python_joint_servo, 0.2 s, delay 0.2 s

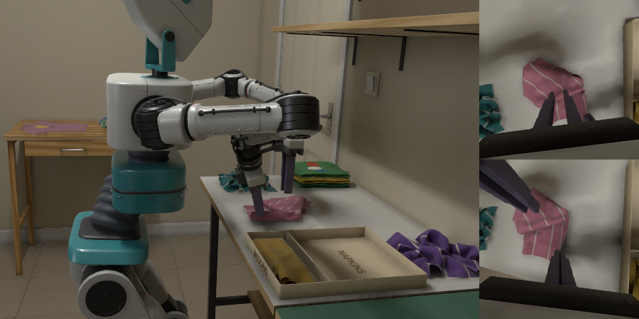R joints 101 31 -112 133 -118 59 -66, 359 -27 41, 28 29 -91, 0 -95 -31, 2. L joints 100 20 -100 91 99 -82 70, 465 50 83, 1 -1 -100, -1 -100 1, 22. Torso joints 304. Base. Camera -30 -1318 513, 23 94 -23, 97 -23 5
right.servo_j([1.763, 0.542, -1.960, 2.329, -2.052, 1.036, -1.157])
right.gripper.move(0.002)
left.servo_j([1.741, 0.342, -1.750, 1.595, 1.727, -1.438, 1.223])
left.gripper.move(0.022)
torso.move(0.304)
base.move(0.000, 0.000, 0.000)

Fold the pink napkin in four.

right.servo_j([1.706, 0.761, -2.010, 2.371, -2.165, 0.790, -1.226])
right.gripper.move(0.000)
left.servo_j([1.751, 0.511, -1.754, 1.770, 1.708, -1.444, 1.230])
